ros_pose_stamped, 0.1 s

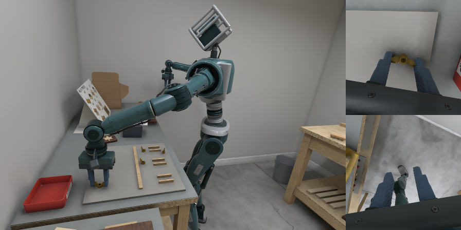R 419 -432 199, -1 -2 -100, -42 -91 2, 34. L 341 677 29, -1 -1 -100, 95 31 -2, 38. Base. Camera -29 1161 498, 22 -92 -32, -96 -25 7
right_pose: {position: {x: 0.4192, y: -0.4322, z: 0.1990}, orientation: {x: 0.977, y: -0.213, z: -0.001, w: 0.009}}
right_gripper: {position: 0.0343}
left_pose: {position: {x: 0.3407, y: 0.6774, z: 0.0285}, orientation: {x: -0.586, y: -0.810, z: 0.008, w: 0.003}}
left_gripper: {position: 0.0380}
base: {forward: 0.0000, left: 0.0000, turn_left: 0.000}

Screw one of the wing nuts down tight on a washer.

left_pose: {position: {x: 0.3407, y: 0.6774, z: 0.0365}, orientation: {x: -0.586, y: -0.810, z: 0.008, w: 0.003}}
left_gripper: {position: 0.0291}
